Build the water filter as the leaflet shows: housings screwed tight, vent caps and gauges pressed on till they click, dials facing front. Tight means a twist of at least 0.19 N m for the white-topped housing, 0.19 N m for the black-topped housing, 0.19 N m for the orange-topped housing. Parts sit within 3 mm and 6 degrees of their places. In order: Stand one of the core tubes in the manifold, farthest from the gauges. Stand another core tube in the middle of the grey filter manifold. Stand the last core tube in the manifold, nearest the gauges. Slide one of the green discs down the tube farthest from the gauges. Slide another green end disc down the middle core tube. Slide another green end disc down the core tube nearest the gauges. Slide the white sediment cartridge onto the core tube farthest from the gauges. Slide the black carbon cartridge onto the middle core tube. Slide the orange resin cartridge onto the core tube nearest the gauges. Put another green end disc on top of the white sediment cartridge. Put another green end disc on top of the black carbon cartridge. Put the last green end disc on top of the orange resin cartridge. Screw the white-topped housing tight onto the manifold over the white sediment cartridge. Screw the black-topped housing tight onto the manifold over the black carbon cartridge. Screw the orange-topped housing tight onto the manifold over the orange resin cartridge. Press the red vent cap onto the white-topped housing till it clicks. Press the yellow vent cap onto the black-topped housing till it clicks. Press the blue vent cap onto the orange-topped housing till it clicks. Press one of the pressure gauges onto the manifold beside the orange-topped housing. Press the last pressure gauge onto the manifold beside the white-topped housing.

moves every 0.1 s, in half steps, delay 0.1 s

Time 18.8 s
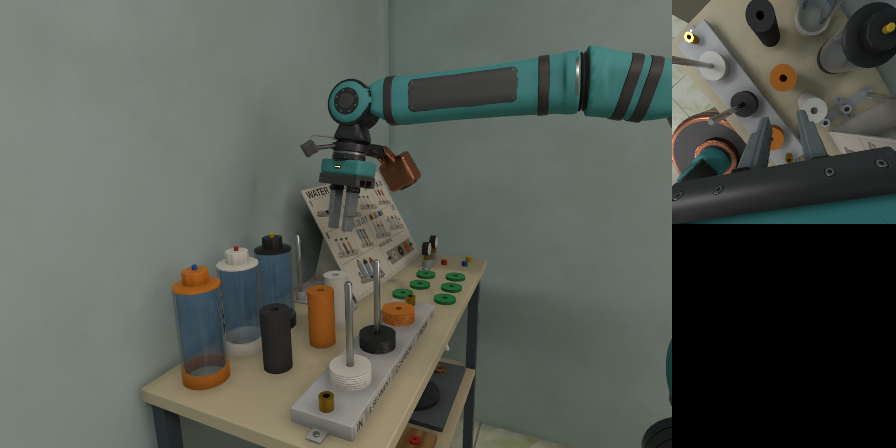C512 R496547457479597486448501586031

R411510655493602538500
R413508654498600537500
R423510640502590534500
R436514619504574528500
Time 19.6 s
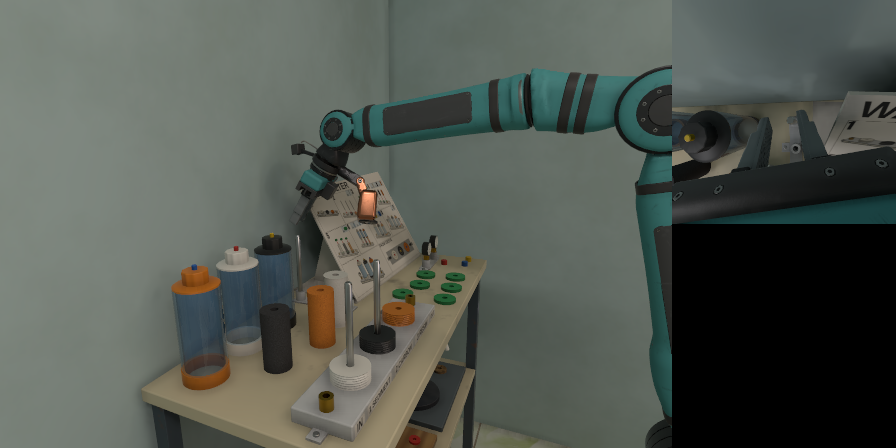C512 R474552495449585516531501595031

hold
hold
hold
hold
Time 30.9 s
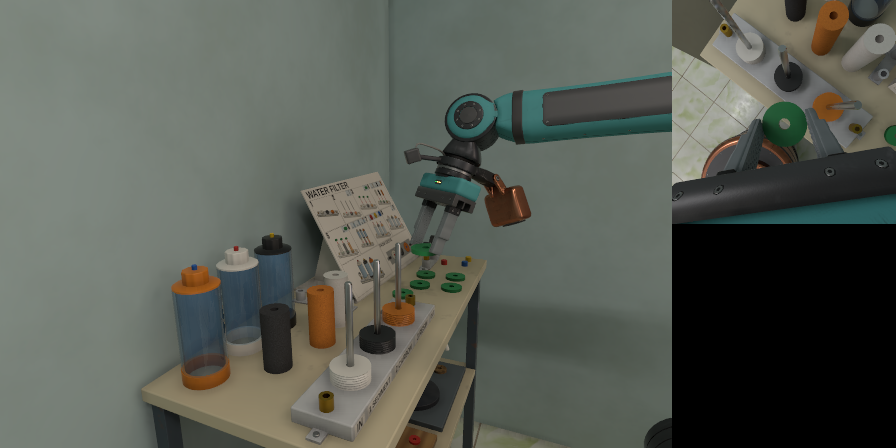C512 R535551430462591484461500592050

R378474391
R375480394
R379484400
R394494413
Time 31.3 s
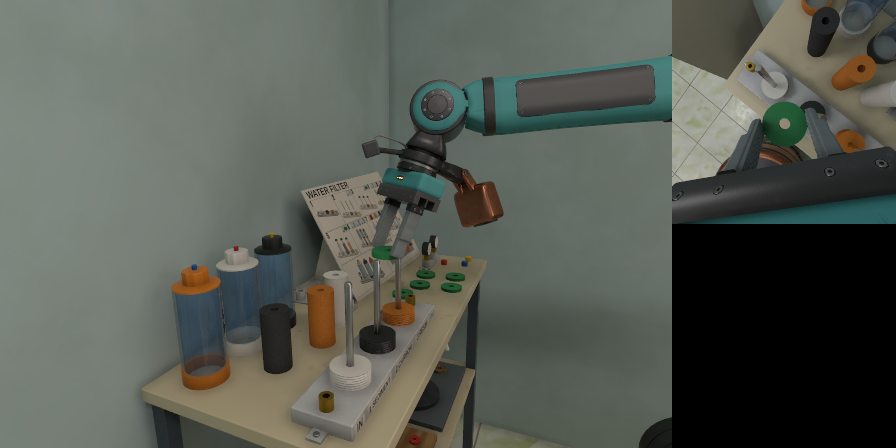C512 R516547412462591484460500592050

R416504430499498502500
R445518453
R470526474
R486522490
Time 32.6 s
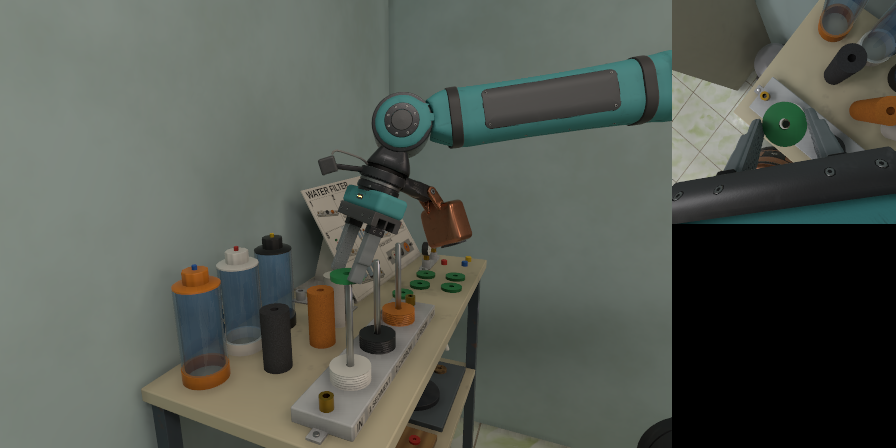C512 R502553401462591483459500591050

R502558499
R502580501
R502592501
R504602501
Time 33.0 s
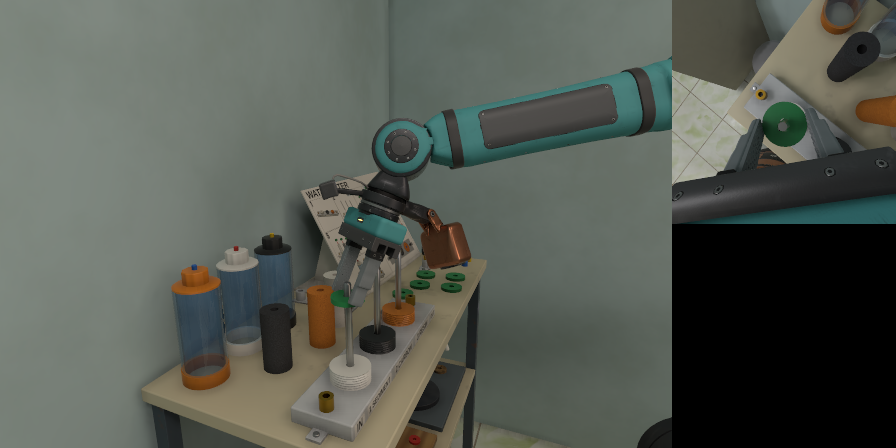C512 R501565401462591483459500591050

R504602499
R504598499
R502590499
R502570501
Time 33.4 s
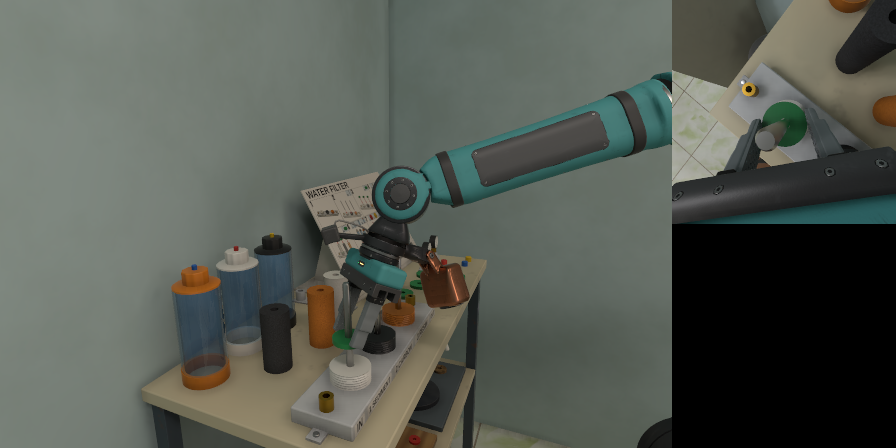C512 R501580401462591483459500591050

R504548501
R504526501
hold
hold
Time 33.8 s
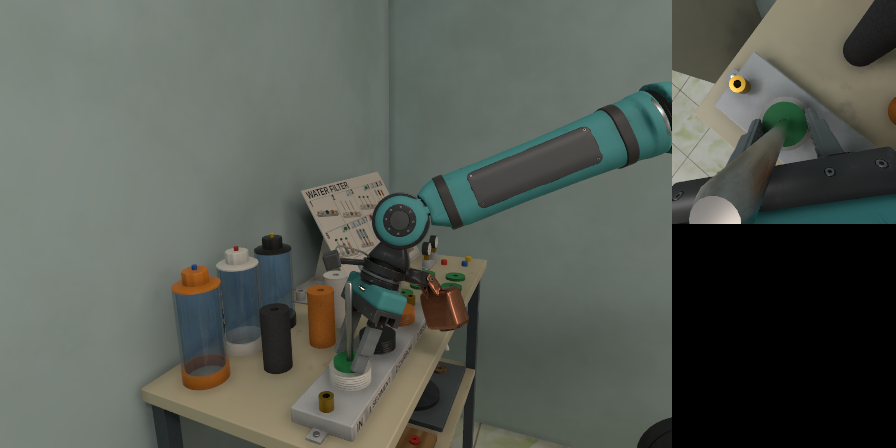C512 R502588401462591483460500591050

hold
R502498499500500500513
hold
hold
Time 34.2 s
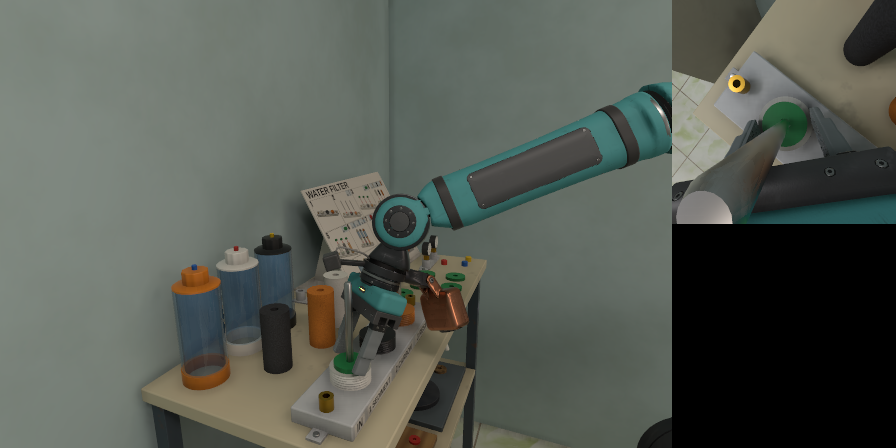C512 R502588401462591483460500591063

hold
R502494501
R502478501
R502458501
R502434501
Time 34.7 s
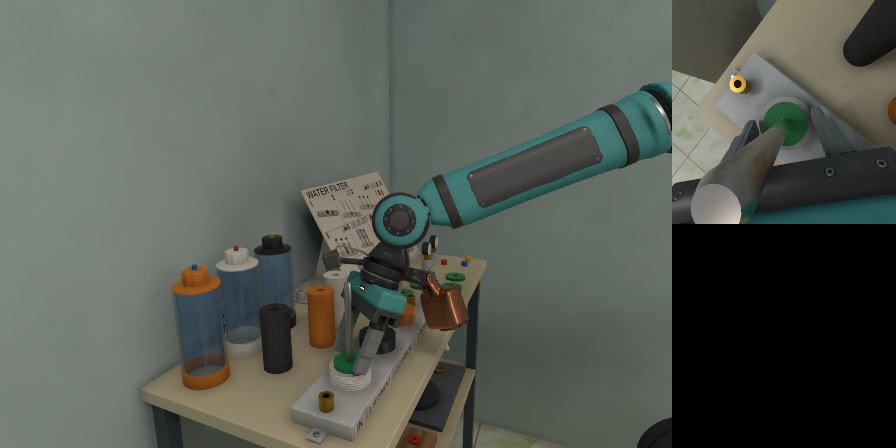C512 R502587401462591483459500591063

R502416501
R502404499
R502400499
R502398499
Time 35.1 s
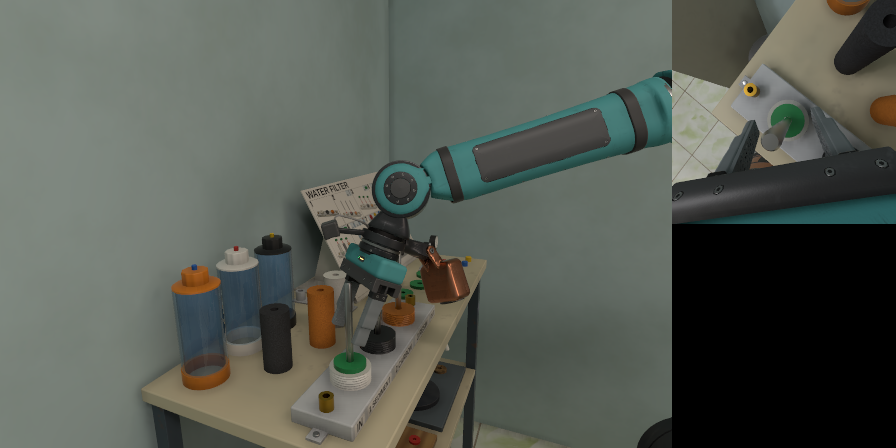C512 R502574401462591483460500591063

R503400503
R509398513
R521396529
R544406563
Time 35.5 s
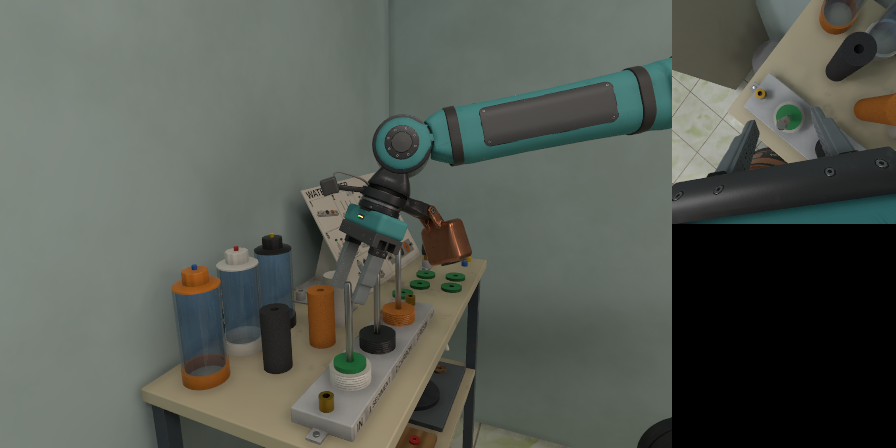C512 R502558402462591483460500591063

R565422596
R582446624
R591466637
R596482643
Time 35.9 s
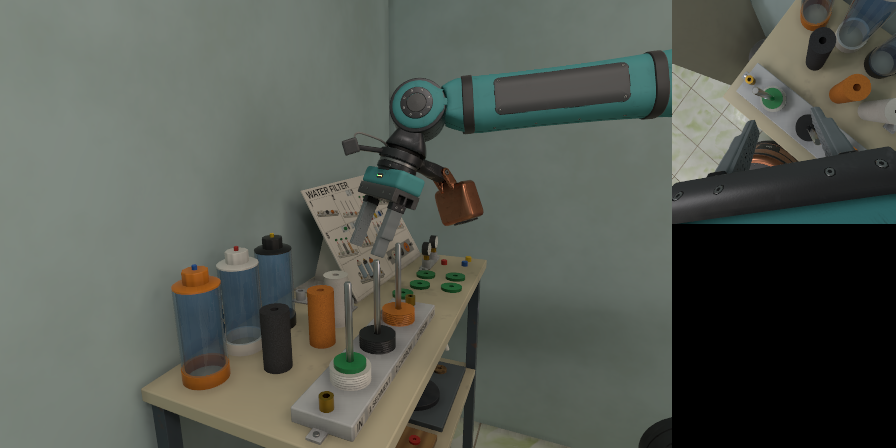C512 R514545420461591482459500591063

R597494645
R595506645
R595518645502500501500
R594532642
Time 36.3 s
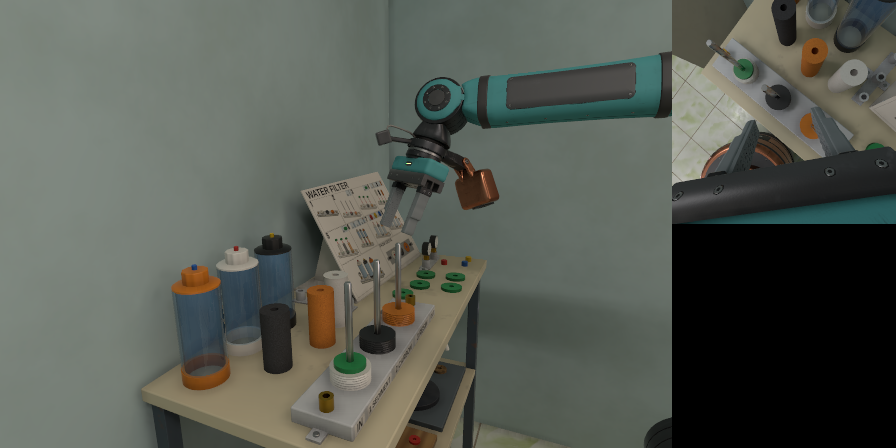C512 R527545441461590482459501591063

R594544640
R593556638
R590566635
R586576632
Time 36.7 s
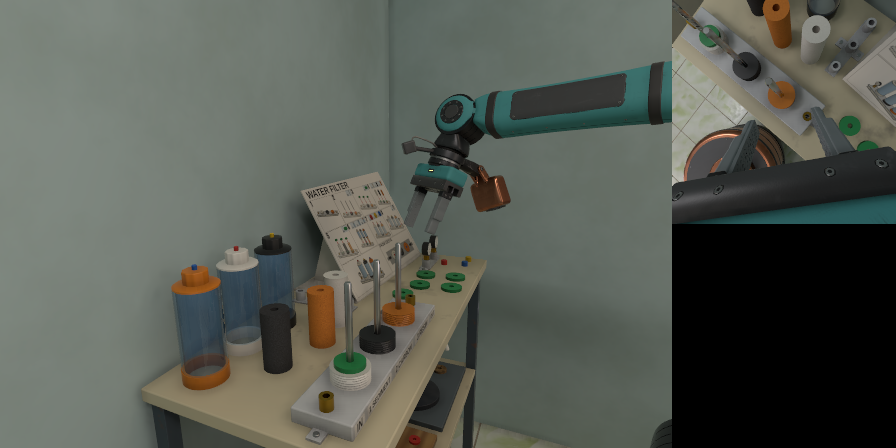C512 R542552464461590482459500591063

R585584629
R584590627501500498500
R584594625
R581598622
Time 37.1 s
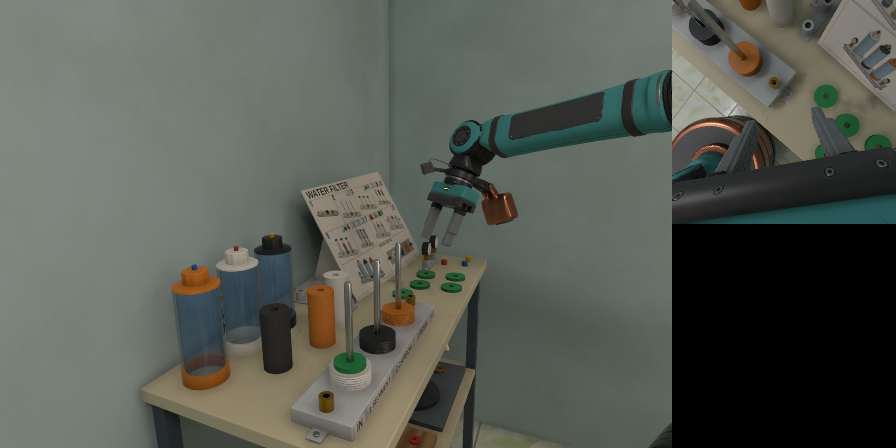C512 R555565485461590482458500591063

R579602615
R564608594502500499500
R549610569
R530594540
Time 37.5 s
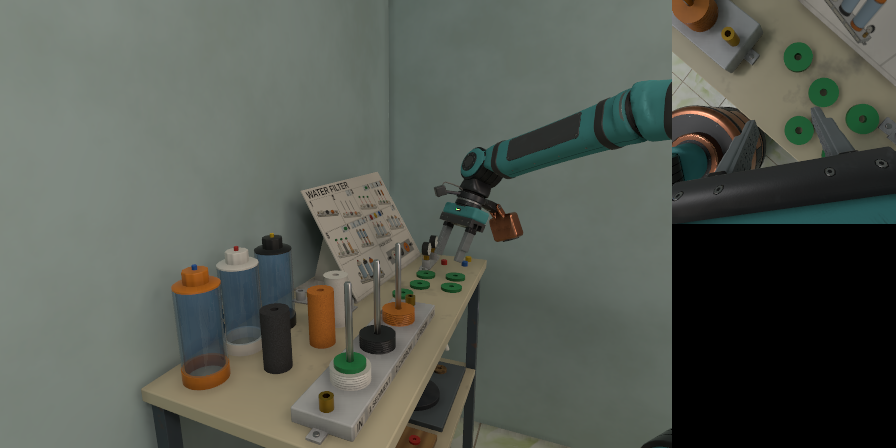C512 R566581502461590481458500591063

R515570519
R507540506
hold
hold
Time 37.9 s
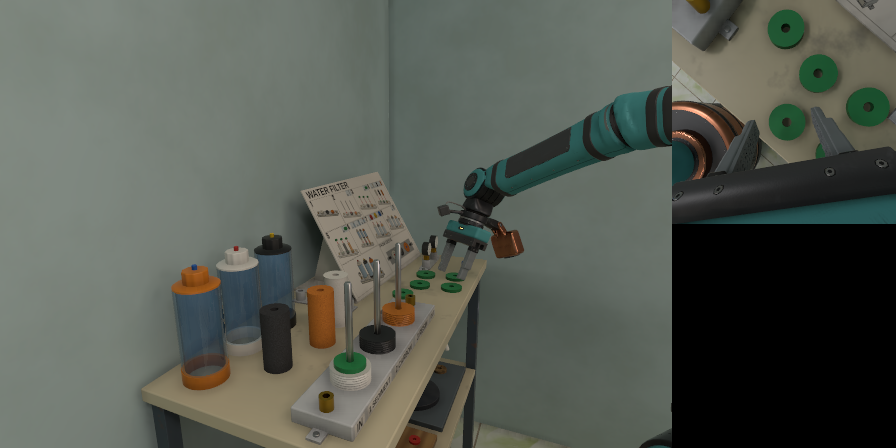C512 R569592506461590482458500591063

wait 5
R499498498
hold
hold
R501514498
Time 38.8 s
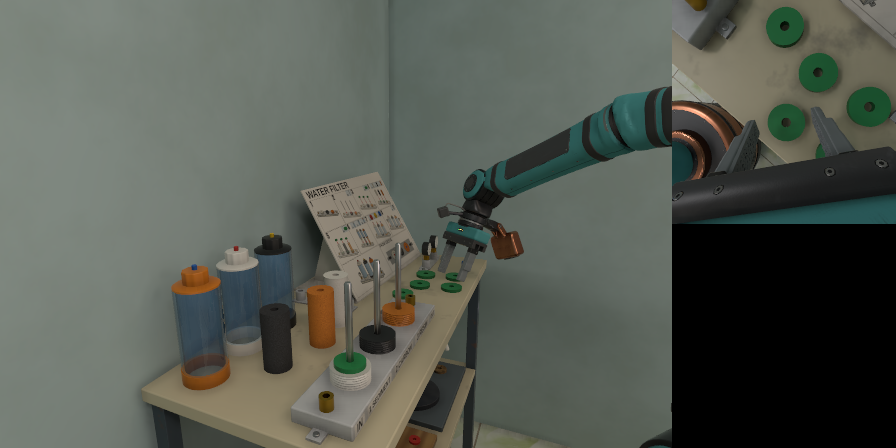C512 R569593506461591482458500591063

R501530498
R501542498
R501540498
R501528496
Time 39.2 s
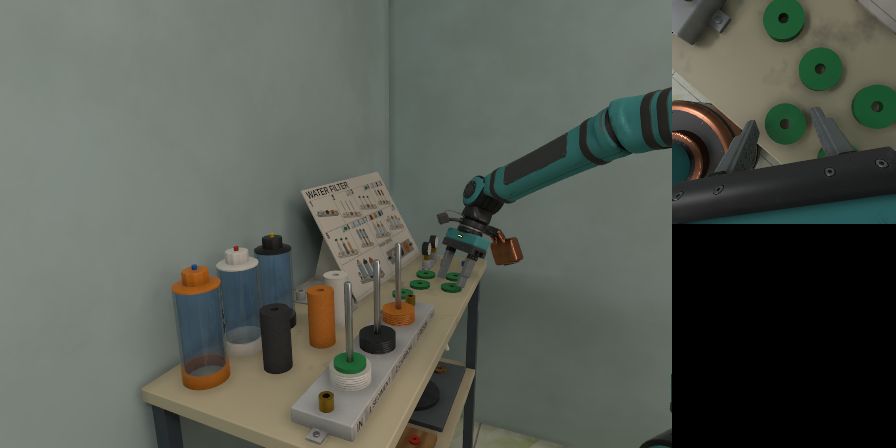C512 R569598506461590482458500591063

R501514496501500498460
R501504498501500498460
R501500498500500500460
R501500498500500500490
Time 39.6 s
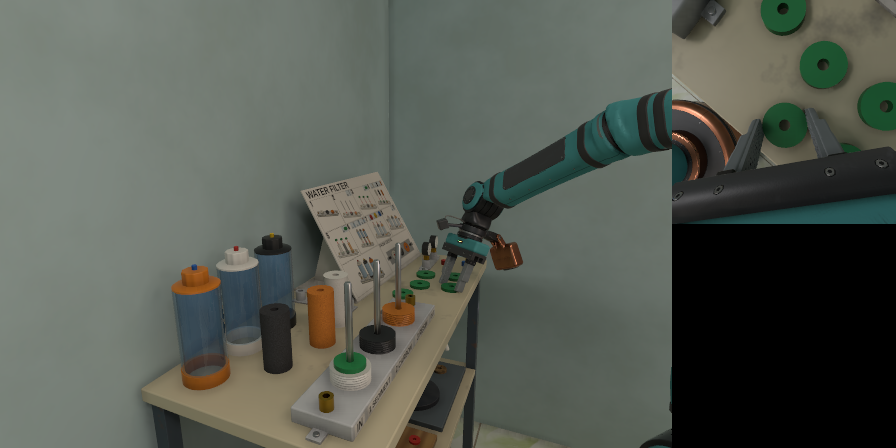C512 R569601506462591482458500591050

R501496498500500500490
R501480498500500500490
R497458495
R489420482
R475388464
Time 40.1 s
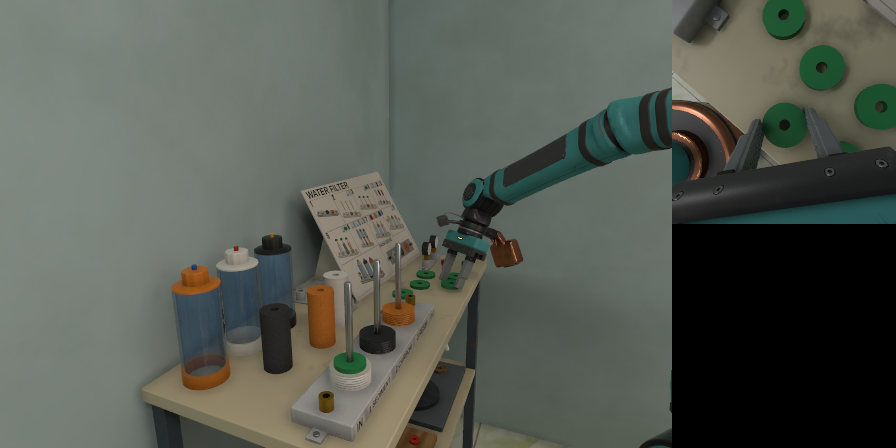C512 R568597506462591482458500591050

R461370441
R448368420500502500500
R438374407
R432380399
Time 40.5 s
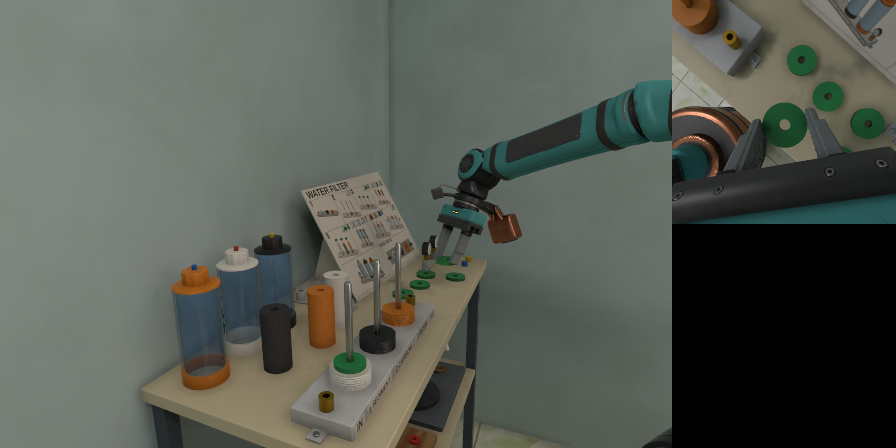C512 R562577497462591483459500591050

R429386394
R426390389
R424400384499500502500
R420410381
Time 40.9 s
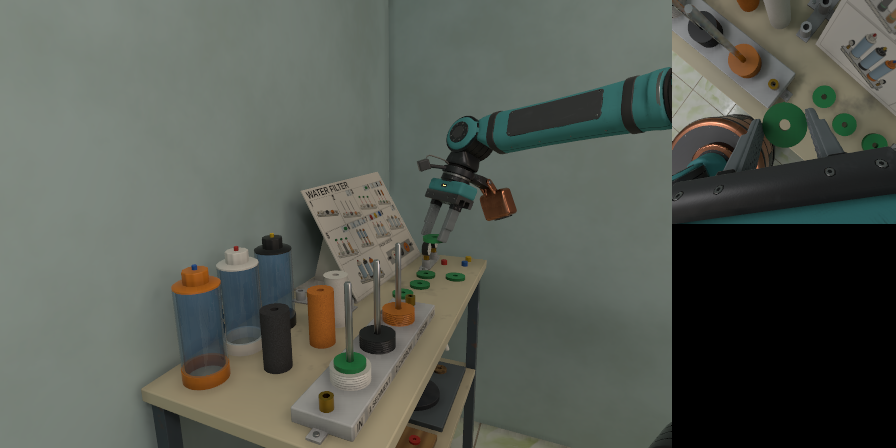C512 R549557477462591484460500591050

R416424373498502501500
R411438370
R408456365
R407472362499500502500
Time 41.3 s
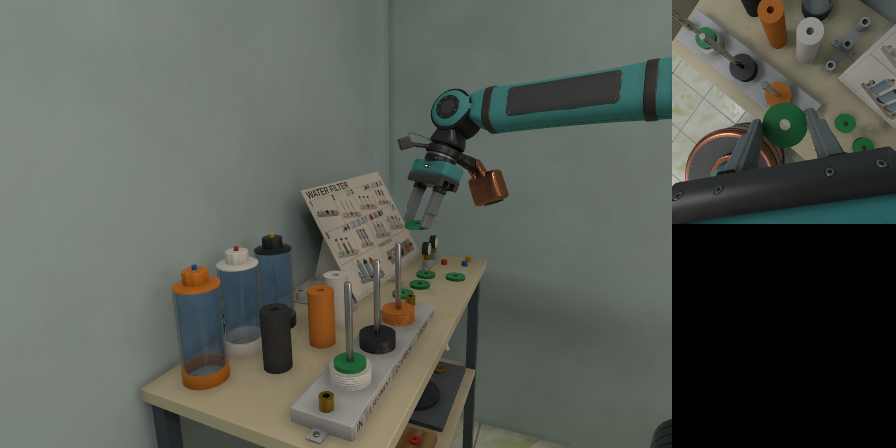C512 R537547460462591484461500592050

R406488360
R409498363499502504500
R419510378
R436518400
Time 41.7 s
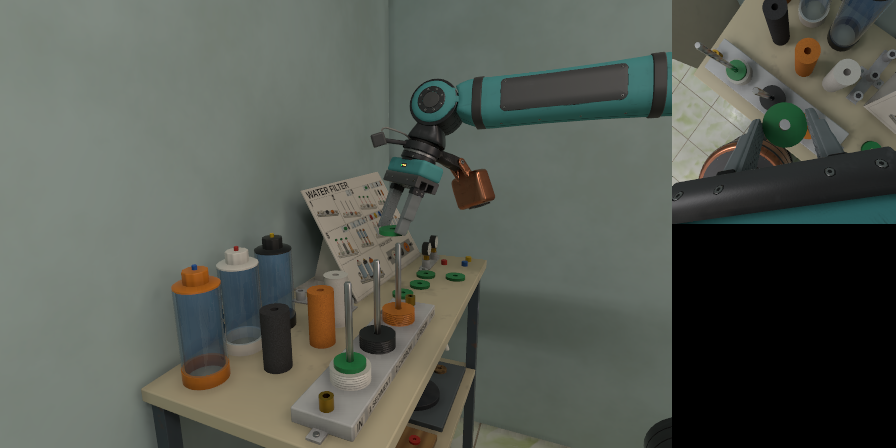C512 R522545438462591485461499592050

R457526433498500501500
R476530462
R490526485
hold
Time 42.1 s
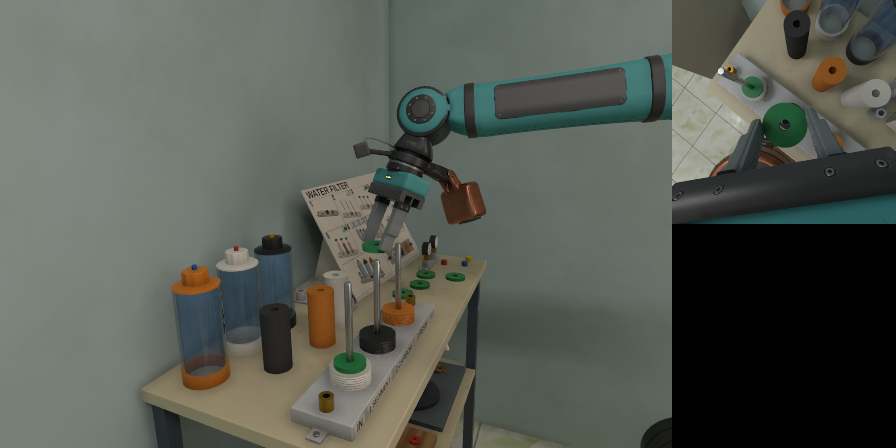C512 R515549427461591484462500592050

R501504498
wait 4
R502498501
hold
hold
R502502499
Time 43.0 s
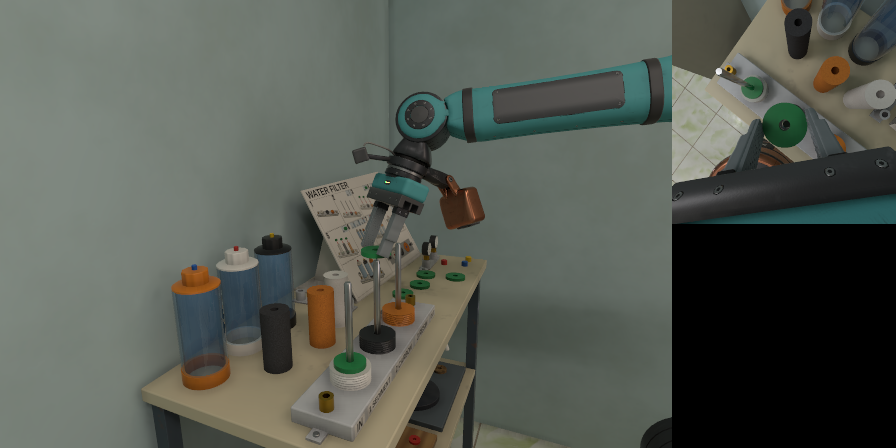C512 R514551427461591484462500592050

R502506499
R502516499
R502526501
R502544501
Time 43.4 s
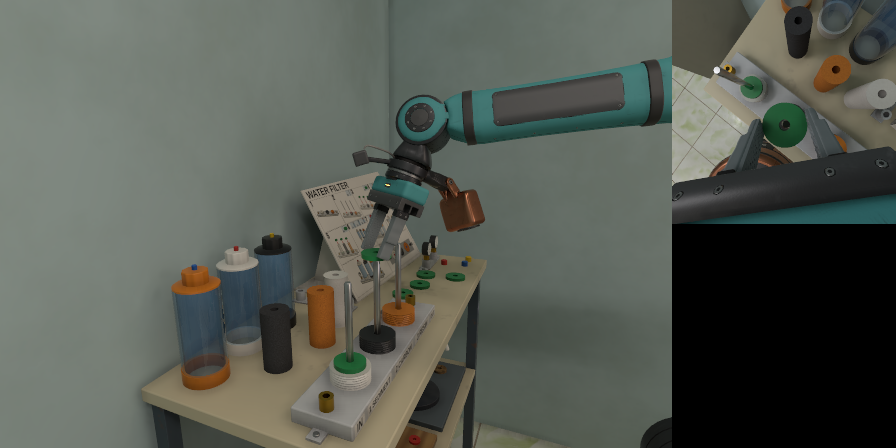C512 R514553426461591484462500592050

R502560501
R502578499
R502592499
R502600499
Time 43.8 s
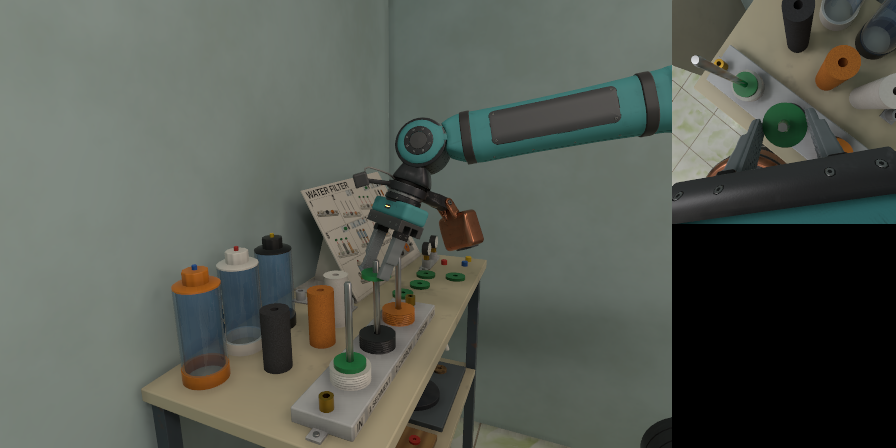C512 R514563427461591483462500592050

R502602499
R504598499
R504590499
R504570499
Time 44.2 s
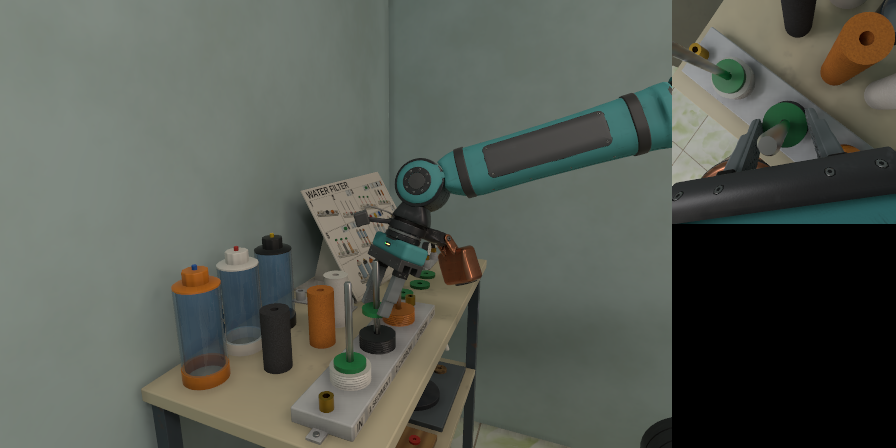C512 R514581426461591483462500592050

R502550501
R502526501
hold
R502502499
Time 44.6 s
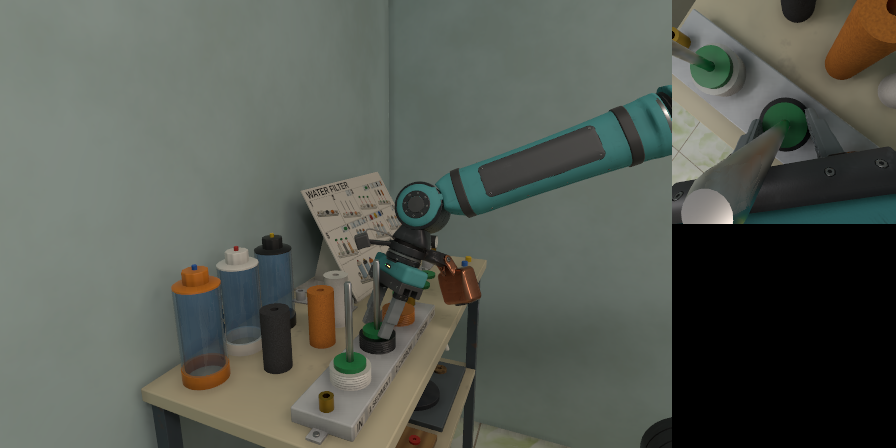C512 R514588427461591484462500592050

hold
hold
R502500499500500500513
hold
hold
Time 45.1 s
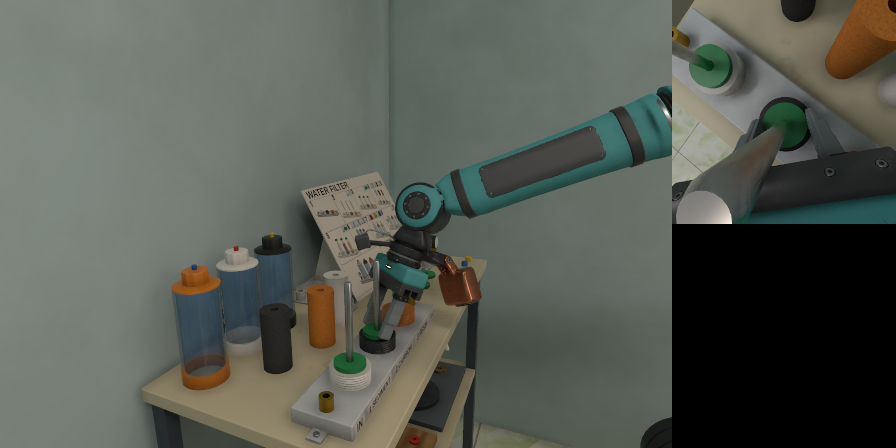C512 R515588427461591484462500592061

R500498500
R500488500
R500470500
R502446501
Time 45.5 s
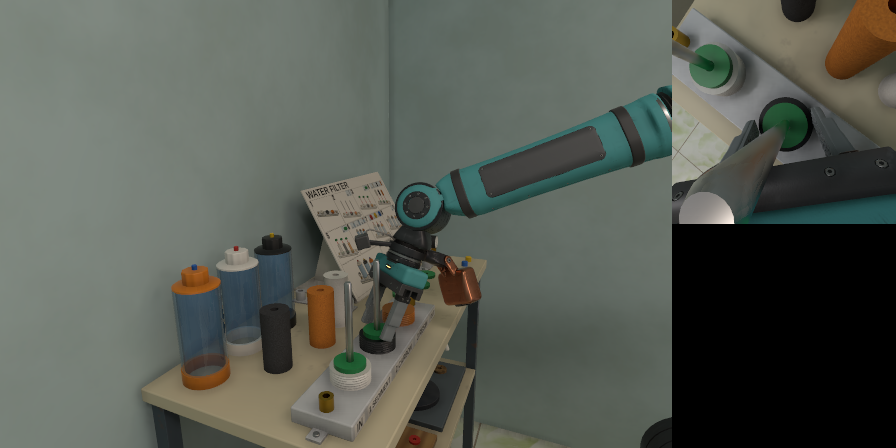C512 R514588427461591484462500592063

R502424499
R502410499
R502404499
R502400501
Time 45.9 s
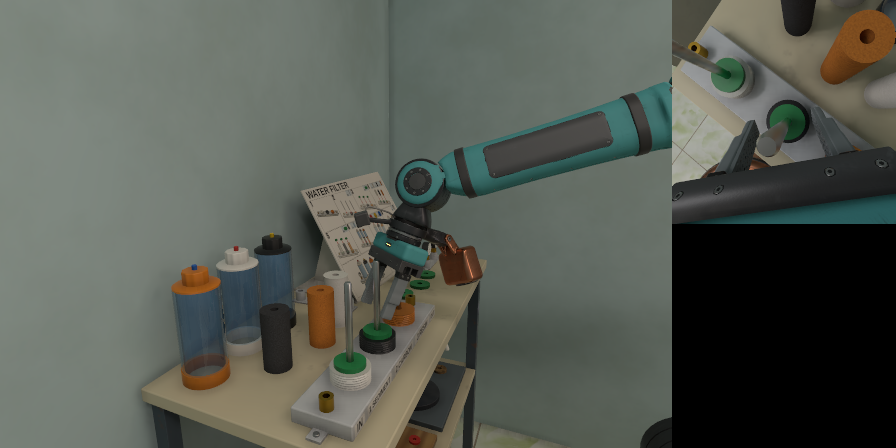C512 R514576427461591484462500592063

R502400501
R503398505
R508394517
R516398546
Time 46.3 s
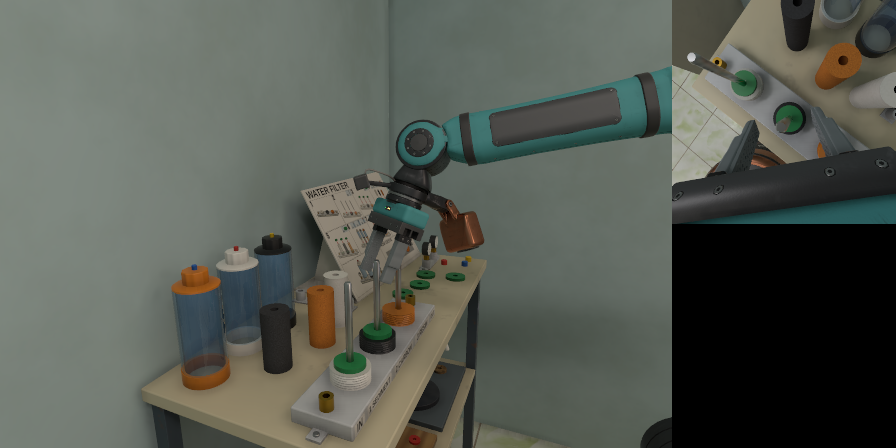C512 R515560427461591484462500592063

R527408585
R540432620
R547460645
R550492655
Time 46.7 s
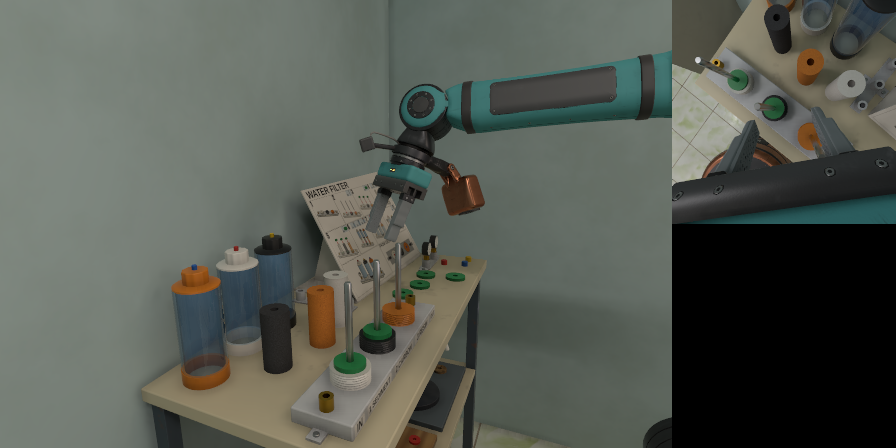C512 R519546441461591484462500592063

R550524656
R550554650502502501500
R548580641
R545598632
